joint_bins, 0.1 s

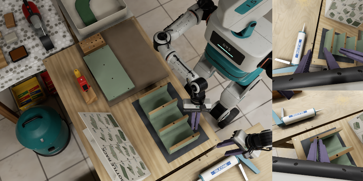R joints 93 3 -86 87 75 -71 -140, 496 155 177, 34 37 -86, 74 -68 0, 6. L joints 97 74 -76 102 104 -82 -140, 495 330 244, 34 -33 -88, 12 -91 39, 44. Torso joints 330. Base. Camera 937 314 1628, -22 -32 -92, -75 66 -5

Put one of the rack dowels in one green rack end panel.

126 123 127 119 127 131 124 0 128 128 128 128 128 128 128 88 128 128 128 128
